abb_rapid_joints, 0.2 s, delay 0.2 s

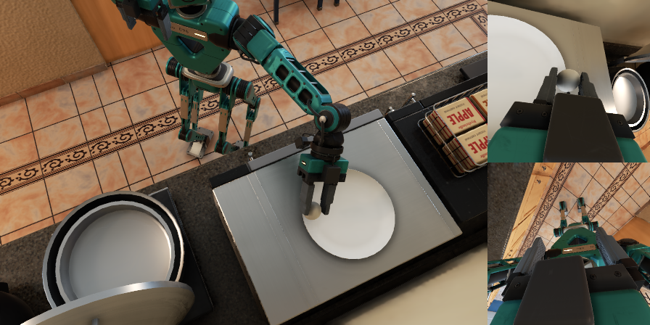R joints 163 2 -112 65 -18 110 -119, 283 13 374, 0 0 -100, 0 -100 0, 94. L joints 142 9 118 60 69 59 148, 568 562 304, 76 16 -63, 44 -85 30, 40. Torso joints 197. Camera 814 484 1072, -35 -14 -93, -36 93 0
T_ROB_R: MoveAbsJ [163.0,2.3,-112.1,64.7,-17.6,109.8,-119.2], vmax, fine, tool0;
T_ROB_R: g_MoveTo 94.0;
T_ROB_L: MoveAbsJ [142.0,8.7,117.8,59.9,68.6,58.5,148.2], vmax, fine, tool0;
T_ROB_L: g_MoveTo 40.5;
Set_torso [197.4];

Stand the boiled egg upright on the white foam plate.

T_ROB_R: MoveAbsJ [163.0,2.4,-112.1,64.9,-17.7,109.8,-119.3], vmax, fine, tool0;
T_ROB_L: MoveAbsJ [140.7,20.1,113.9,49.1,67.8,62.2,148.2], vmax, fine, tool0;
T_ROB_L: g_MoveTo 37.5;
